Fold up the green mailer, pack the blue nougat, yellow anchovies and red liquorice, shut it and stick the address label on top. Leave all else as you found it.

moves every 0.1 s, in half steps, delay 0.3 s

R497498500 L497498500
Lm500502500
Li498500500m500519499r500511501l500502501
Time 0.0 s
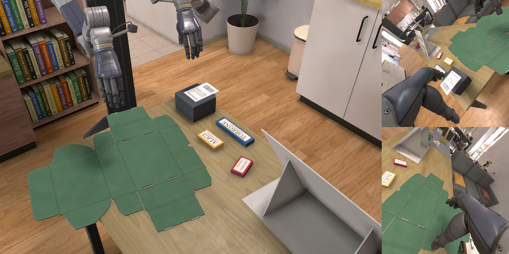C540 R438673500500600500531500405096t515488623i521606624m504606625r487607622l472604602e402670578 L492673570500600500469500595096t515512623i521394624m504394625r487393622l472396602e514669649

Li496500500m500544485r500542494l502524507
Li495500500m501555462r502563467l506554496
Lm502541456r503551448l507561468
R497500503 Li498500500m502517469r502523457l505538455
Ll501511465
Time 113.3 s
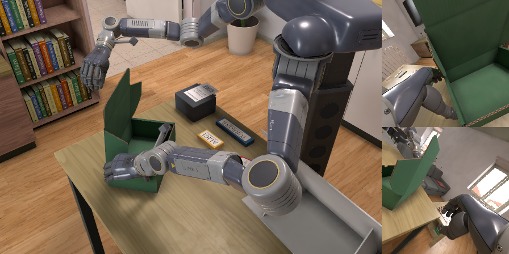C540 R414687530485589457481455413026t515526624i521568625m504567625r488568621l472570609e499662580 L452705441492594533597514483092t514506625i521398625m504400625r488399622l472400604e539639370

L504504511494470495500
L502502510497482497500
Lt500499500i501498499
L503498500t499499500
hold
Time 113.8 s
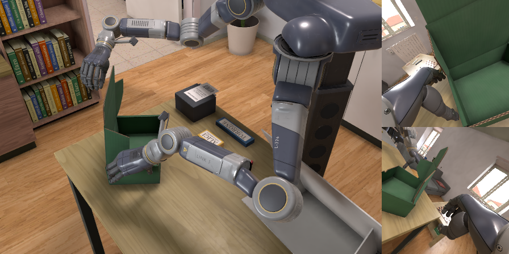C540 R414687530485589457480455413026t515526624i521568625m504567625r488568621l472570609e499662580 L453706444486596525599512510092t516508624i520402626m504400625r488399622l472400604e545660380

hold
R506500502 L504494498499502502500t500499500i501501500m500502500e495490493
R521498512500504500500 L513474490492510506500t500490500i501511500m500510500r500509500l500506503e505474478
R534498518500508500500 L522454482484522516500t500487500i500513500m500513500r500512500l500509504e520460467
R527498514 L527460486478532523500t500488500i500513500m500512500r500511500l500509504e528460466
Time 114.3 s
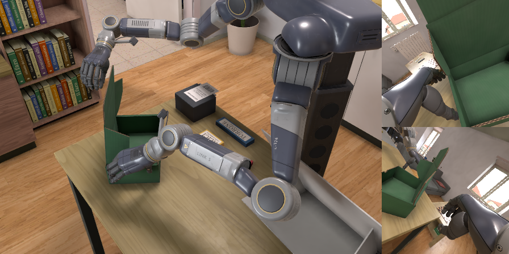C540 R414687530485589457481455413026t515526624i521568625m504567625r488568621l472570609e499662580 L453706445485596524598512513092t515507624i520400625m504400625r488399622l472400604e545661381

R512498505 L527476496476538527500t500488500i500513500m500512500r500511500l500511502
L524486502473542527500t500488500i500513500m500512500r500512500l500511501
L522488502471542528500t500489500i500512500m500512500r500512500l500512500
L523488501473542530500t500490500i500505500m500511500r500512500l500511500
L526488500474542528500t500492500i500504500m500505500r500505500l500505500
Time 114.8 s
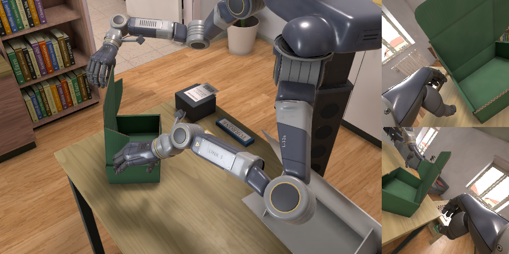C540 R419687533483589457477455414026t515526624i521568625m504567625r488568621l472570609e505665582 L457698442474596514595528488061t515492624i521417625m504416625r488413622l472411609e550653374

L526488500473542527500t500498500i500503500m500504500r500505500l500505500
L523490503473542527500t500497500r500503500
L515500510470544517500t500495499i500502500m500502500
L507508516468544507500t500498500m500500501
L501512521466546503500t500494499i500503500m500501500
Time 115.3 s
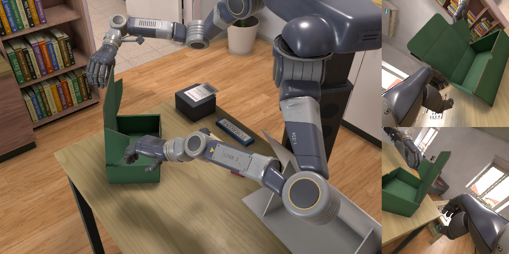C540 R419687533484589457477455414026t515526624i521568625m504567625r488568621l472570609e505665582 L462694441452588504572541444034t515478625i521429625m504429625r488427622l472425609e558644369

L501514521465546502500t500501500i500499500m500499500
L502514523465546502500i500499500
L502514523467544502500t500501500i500499500m500501500r500502500l500502500
R504498501 L499518520469540503500t500495499i500504499m500502499
L493526515472532506500t500499500i500502500m500502500l500502500
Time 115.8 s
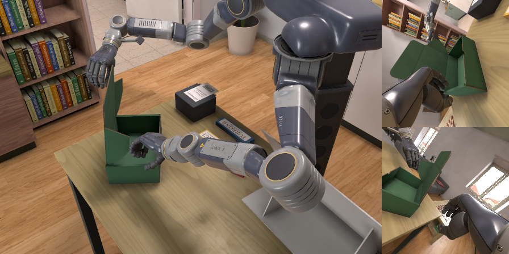C540 R419687533484589457477455414026t515526624i521568625m504567625r488568621l472570609e505665582 L464696446445584500536524410026t515473624i521432625m504431625r488430622l472428609e542624366

L480538509484520510500t500494499i500503500m500502500
L467550502494506516500t500500501i500501501m500502501r500504500l500503500
L466554498497500516500t500498501i500504500m500505500r500505500l500505500
L466552498497500513500t500499501i500504500m500505500r500505500l500505500
L469548500497500510500t500496500i500505500m500505500r500504500l500505500
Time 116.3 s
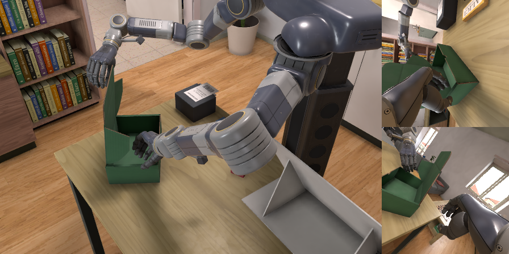C540 R419687534484589457477455414026t515526624i521568625m504567625r488568621l472570609e505665582 L461703450441581497504500400024t515472624i521433625m504433625r488432622l472430609e522612373

L473542501495500506500t500497499i500501500m500501500r500505500l500506500
L483524502t501488496i500506498m500503498r500506500l500506500
L494508501499500502500t500496500i500505500m500505500r500506500l500506500
Lt499504501i500503500r500506500l500506500
L503500500502498501500i500497501r500500499l500506500
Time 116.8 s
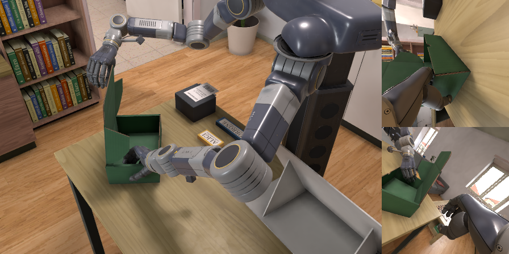C540 R419687533484589457477455414026t515526624i521568625m504567625r488568621l472570609e505665582 L452717450433574495504497400014t515468624i521439625m504439625r488439622l472437609e522632375

L501500498500488500500m500505500r500499499
L501500498500480500500m500506500
L503500500500476500500
L501500498500476500500t502488497i500507498m500502498r500501500l500499500e499516507
L497508500497486500500t503477492i499512496m500503497r500502499
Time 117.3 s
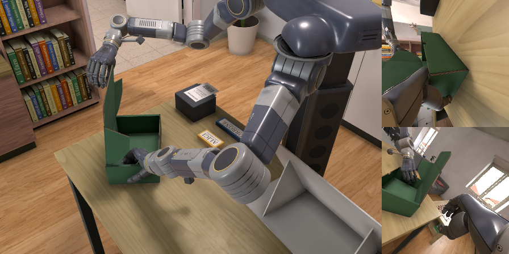C540 R419687533484589457477455414026t515526624i521568625m504567625r488568621l472570609e505665582 L451718450432573492508496400013t515469624i521440626m504444626r488443621l472446609e523634376

L492516504497498500500t503470488i499515494m501505496r500503499
L492522504496504499500t503475490i499510496m501508496l501501499
L492526501496504499500m501509496l501503499
L492526501496504499500t505475490m500507497l500502499
Lr500501500
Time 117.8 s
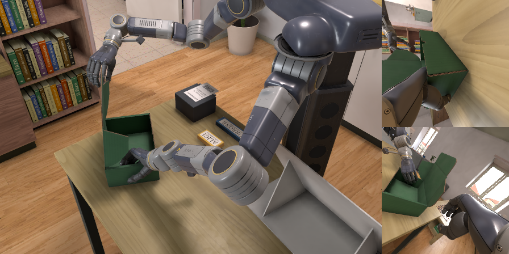C540 R419687533484589457477455414026t515526624i521568625m504567625r488568621l472570609e505665582 L450719450434573481522495403004t514465623i520445624m504445625r488444621l472446610e522637378

hold
hold
hold
hold
R496500499
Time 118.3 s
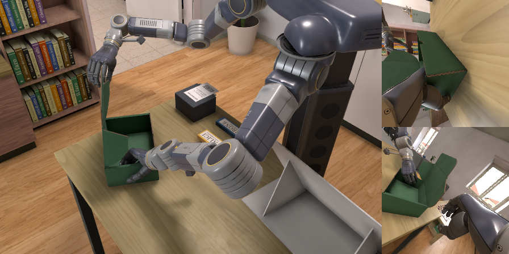C540 R420687533484589457478455414026t515526624i521568625m504567625r488568621l472570609e505665582 L450720450435574481520492402004t513466624i520447623m504447624r488446621l472448608e518634379

hold
R496502499
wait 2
R497500500
R501500480500502500500
R507502444e509514492
R525506435500506500500
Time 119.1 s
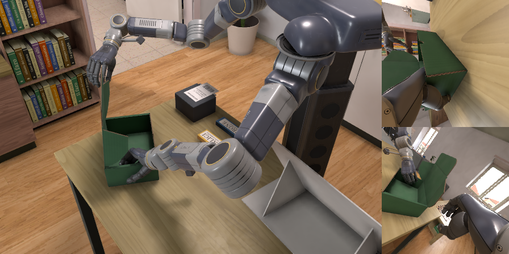C540 R419687533483589457478455414026t515526624i521568625m504567625r488568621l472570609e505665582 L450720450435574481520492402004t513466624i520447623m504447624r488446621l472448608e518634379

R550508458496514502500
R565510478493520502500
R567510475494524501500
R562506460497526500500
R551504444500528500500i500501501
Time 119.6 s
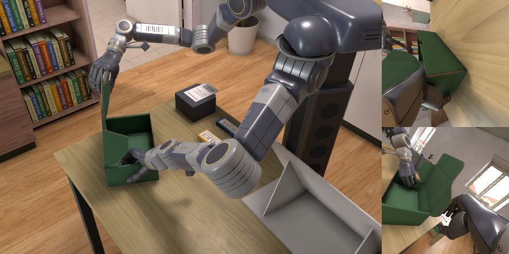C540 R425688523480588458473454416026t515526624i521567625m504567625r488568621l472570609e512671580 L449720450435574481520492402004t513466624i520447623m504447624r488446621l472448608e518634379

R536502434504530498500e561536436 L494520498
R523500428507530495500i500502501 L494520498500500503500
R516498427509526492500
R511498424510522490500i501502500
R496500429513516490500
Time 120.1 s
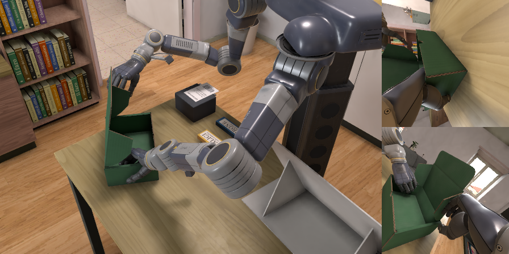C540 R439689512469588463452452427025t515526624i520566625m504567625r488568621l472570609e535685565 L449720450435574481520493402004t513466624i520447623m504447624r488446621l472448608e518634379

R473502439512506492500i500500499
R465502458508500494500i500499500
R477502481m500502500
Rm500501500r499502501
hold
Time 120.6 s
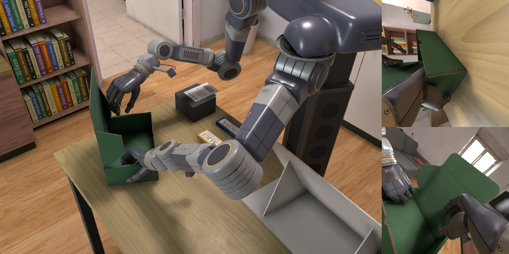C540 R440688495470593477436463433026t515526624i521568625m504566625r488568621l472570609e528685562 L449720450435574482520493402004t513466624i520447623m504447624r488446621l472448608e518635379

Rm500499500
Rr500502501
hold
Rr500503501
hold
hold
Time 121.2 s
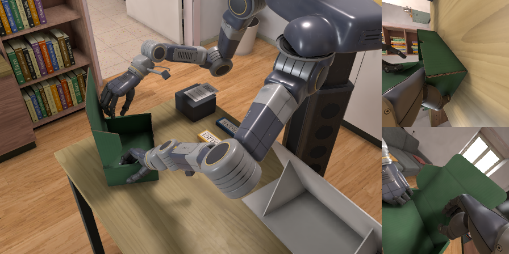C540 R437688492471593478436464432026t515526624i521567626m504567625r488567622l472570609e523683564 L449720450435574481520493402004t513466624i520447623m504447624r488446621l472448608e518634379

Rr500502500e493492515
Re484482536
Re476472548
Re471466554
Re468460554
Re467456553
Re466452550
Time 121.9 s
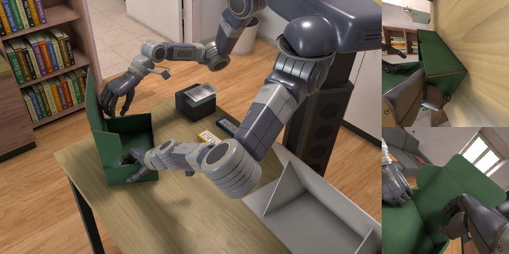C540 R437688492471593478436464432026t515526624i521567626m504567625r488568622l472570609e520680570 L449720450435574481520493402004t513466624i520447623m504447624r488446621l472448608e518634379

Rr499502500e468454541
R499502502
hold
hold
R542502506501502498500t500498500i500502500m500502500r500502500l500501500e536514506
